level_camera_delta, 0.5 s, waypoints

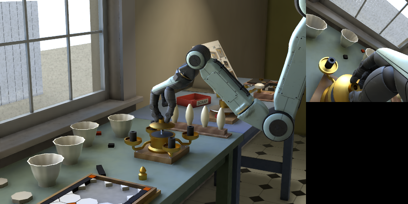R 33 436 1587, -4 100 0, -77 -3 64, 15, tips 18 39 148, 31 73 150, 7 73 149, -14 52 67. Base. Camera 1377, 0 23 97, 100 0 0

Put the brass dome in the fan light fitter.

R500531499500500501485t505526491i497483494m500489496r500500500 B500500500
